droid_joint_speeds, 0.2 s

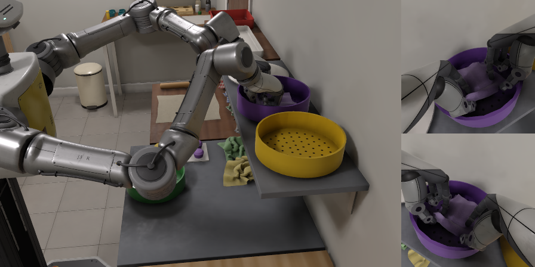R joints 73 31 -37 88 54 -85 56, 776 -43 372, -3 31 -95, 99 11 0, 10, tips 15 32 134, 17 69 135, 7 48 80, -11 44 71. L joints 97 47 -81 90 78 -55 71, 776 37 371, -3 -31 -95, -99 11 0, 10, tips 15 -31 134, 16 -69 136, 7 -47 80, -11 -43 71. Torso joints 734. Base. Camera 524 -1027 919, 6 84 -54, 100 -9 -3

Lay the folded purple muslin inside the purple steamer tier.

[0.00, 0.00, 0.00, 0.00, 0.00, 0.00, 0.00, 0.90, 0.000, 0.000, 0.000, 0.000, 0.000, 0.000, 0.000, 0.000, 0.000, 0.000, 0.000, 0.000, 0.00, 0.00, 0.00, 0.00, 0.00, 0.00, 0.00, 0.90, 0.000, 0.000, 0.000, 0.000, 0.000, 0.000, 0.000, 0.000, 0.000, 0.000, 0.000, 0.000, 0.000, 0.000, 0.000, 0.00]
